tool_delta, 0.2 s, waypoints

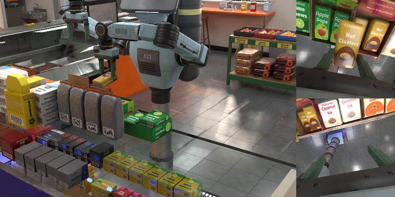R -358 361 1883, 1 100 0, -80 0 61, 110. L -197 495 1670, 0 100 -1, -80 0 61, 58. Camera 702, -1 35 94, 100 2 0

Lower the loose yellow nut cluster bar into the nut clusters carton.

R500500500 L502513511500500500490
